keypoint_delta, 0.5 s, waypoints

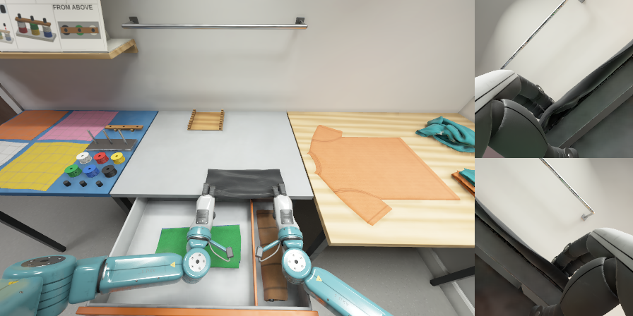R 131 541 350, 1 60 80, 0 -80 60, 40, tips 15 20 124, 21 74 125, 4 75 126. L -89 541 350, 0 60 80, 0 80 -60, 41, tips 15 -20 124, 21 -75 125, 4 -76 126. Base. Head 0 45. Camera 1292, 0 71 71, 100 0 0

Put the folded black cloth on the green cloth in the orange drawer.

R500504497498484513499502496t500506499i499495499m500497499 L500503498501486511501504494t500494499i500505500m500503500 B500500500 E500500
